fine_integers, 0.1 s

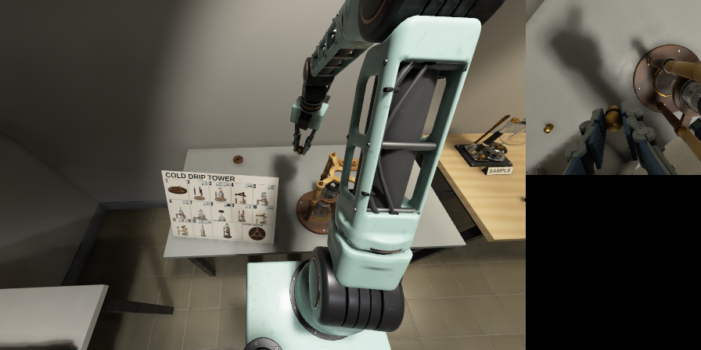R 501 -24 1022, 0 1 -100, -50 -87 -1, 21. Base. Camera -7 133 1575, 58 -2 -82, -4 -100 0
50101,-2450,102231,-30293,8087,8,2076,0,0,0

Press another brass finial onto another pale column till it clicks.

48693,-6404,105572,-30325,8103,66,969,0,21,0
